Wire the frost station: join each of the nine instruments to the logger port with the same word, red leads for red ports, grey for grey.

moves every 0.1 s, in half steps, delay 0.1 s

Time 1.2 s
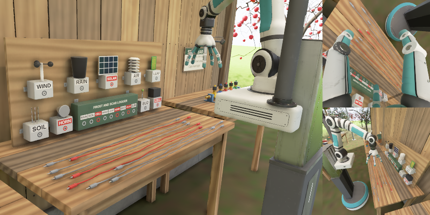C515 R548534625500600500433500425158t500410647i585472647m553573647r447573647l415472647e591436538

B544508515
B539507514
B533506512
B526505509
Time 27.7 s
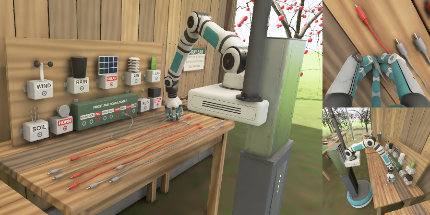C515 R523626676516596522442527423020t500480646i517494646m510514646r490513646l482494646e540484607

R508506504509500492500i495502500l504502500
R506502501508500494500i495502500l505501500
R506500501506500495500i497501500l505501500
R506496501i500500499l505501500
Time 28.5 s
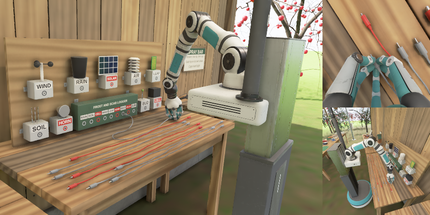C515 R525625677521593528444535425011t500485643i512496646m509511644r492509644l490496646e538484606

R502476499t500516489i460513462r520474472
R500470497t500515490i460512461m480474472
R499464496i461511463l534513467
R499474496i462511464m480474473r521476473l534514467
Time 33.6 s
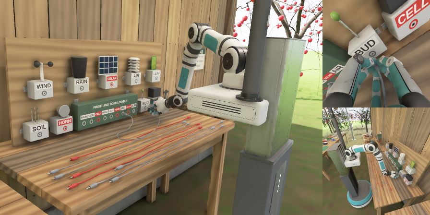C515 R485617687431542559532591473007t500488642i511497646m507510643r494508643l490498645e542496614

R492498506
R494498505t500508496
R491498505
R489498506i458512452
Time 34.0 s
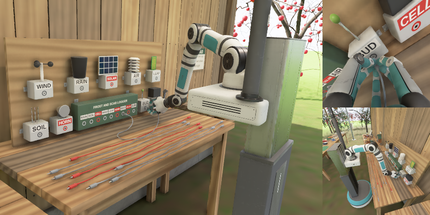C515 R483617689431541559531591473007t500488642i511497645m507510643r494509643l490498645e542497614

R489498506
R489500506m479475473
R488500507i458512452
R485498510t500507496r523478474
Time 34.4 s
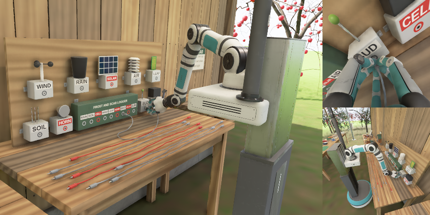C515 R482617690431541560531591473007t500488642i511498645m506511643r494509643l490498644e541498613

R482498513l535515463
R480498514
R483498511t500517486i463510466m482473473r519473472l535509468
R479498515t500517487
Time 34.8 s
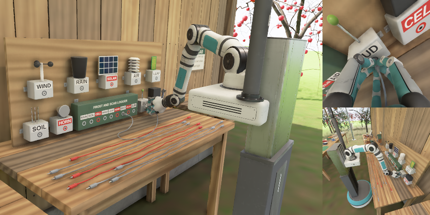C515 R480617691431542560531591473007t500489641i511499645m506511643r494510643l490499644e540499613

R476498518
R498500501500500500500
hold
hold
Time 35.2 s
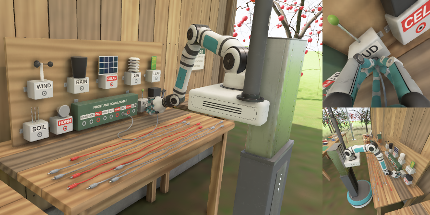C515 R480617691431542560531591473006t500490640i512499645m506511643r494509643l491498644e540499613

hold
hold
hold
R502498499
hold
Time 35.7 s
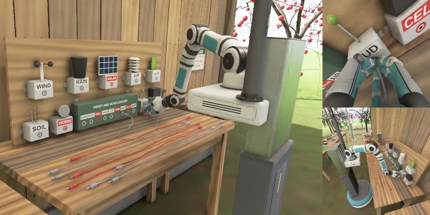C515 R481617691431542560531591473006t500490640i512499645m506511643r494509643l491498644e540499613

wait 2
Rt500514490i466509472m484476478r517477477l530509474
R500498500t500506496i484504490m493489492r508489492l514504491
Rt500499500i499500500m500499500r500499500l501500500
R498498501i500500499m500501500r500501500l499500500
Ri500500499m500500499r500500499
Rt500500499i500500499m500500499r500500499l500500499
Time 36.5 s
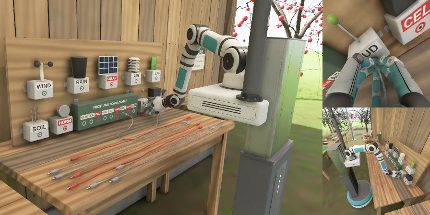C515 R481617690431542559531591472010t500488641i513498646m507513644r493510644l489497645e541498613

Rt500498500i501499500m501501499r499501499l499500499
Rt500497500i502499500l499499499
hold
Ri501500500
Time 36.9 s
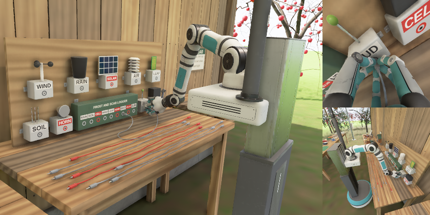C515 R480617691431542559531591472014t500486641i515497646m508514643r492512643l487497644e540498613

R503498497t500501500
R505498496r500501500
R505498496t500498503i503498501m503502502r497503502l495499502
R518494485t500498503
R535488471t500498502i504498500r498503501l495498501
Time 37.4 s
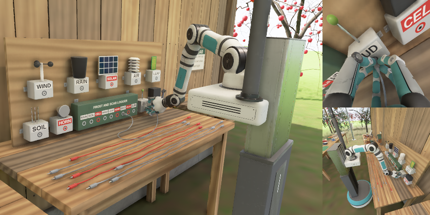C515 R481617691431542559531591472015t500485641i516497646m508514643r491513643l486496644e541498613

R554476458493502498500t500496502i504498500m502502501r498503501l495498500
R561460452483506496500t500495502i504498500m502502501r498503501l496498500
R562442443482504497500t500495503i503498501m502502502r498503502l497499501
R556428433482498500500m502502501l498499501
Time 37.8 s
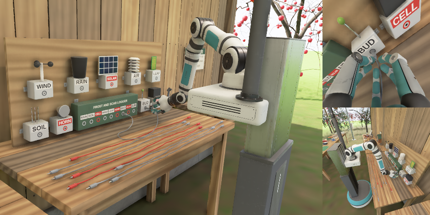C515 R491612682433546558532589467023t500481645i520495646m511517645r488516645l480494645e546488611

R527436413479486499500t500498501
R490454397474476500500
R465472389473468499500
R454482388475462498500
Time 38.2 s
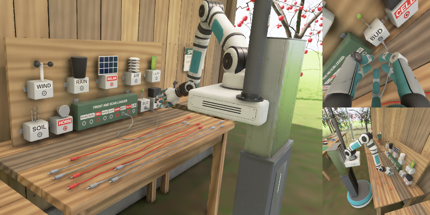C515 R496600664429554545536582456029t500477647i522493647m513518646r487518646l478493646e552470603

R448490387476460494500
R445492387478458489500
R442494389481456487500
R441496391483454483500
